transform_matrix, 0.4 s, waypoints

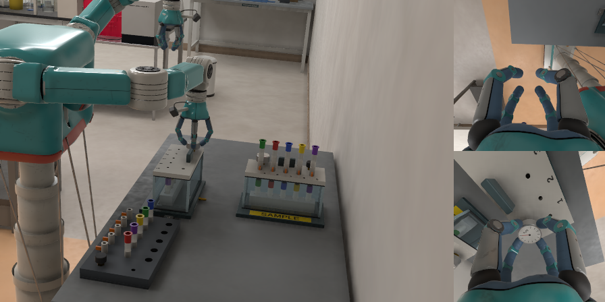R 452 37 976, 0 -1 -100, -10 99 -1, 35, tips 0 -24 123, 24 0 123, 0 25 123, -24 0 123. L 320 439 1171, -1 -1 -100, 66 -75 0, 33, tips 0 23 123, 23 0 123, 0 -23 123, -23 0 123. Base. Camera 564 -1541 1555, -1 93 -36, 100 4 8
right matrix: -0.995 -0.101 -0.003 0.452 -0.101 0.995 -0.006 0.037 0.003 -0.006 -1.000 0.976; gripper: 0.035; thumb: 0.000 -0.024 0.123; index: 0.024 0.000 0.123; middle: 0.000 0.025 0.123; ring: -0.024 0.000 0.123
left matrix: 0.748 0.663 -0.009 0.320 0.663 -0.748 -0.005 0.439 -0.010 -0.002 -1.000 1.171; gripper: 0.033; thumb: 0.000 0.023 0.123; index: 0.023 0.000 0.123; middle: 0.000 -0.023 0.123; ring: -0.023 0.000 0.123
base: 0.000 0.000 0.000

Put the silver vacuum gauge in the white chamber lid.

right matrix: -0.984 -0.180 -0.003 0.451 -0.180 0.984 -0.006 0.038 0.004 -0.005 -1.000 0.974; gripper: 0.045; thumb: 0.000 -0.029 0.123; index: 0.028 0.000 0.123; middle: 0.000 0.029 0.123; ring: -0.028 0.000 0.123
left matrix: 0.748 0.663 -0.009 0.321 0.663 -0.748 -0.005 0.439 -0.010 -0.002 -1.000 1.171; gripper: 0.032; index: 0.024 0.000 0.123
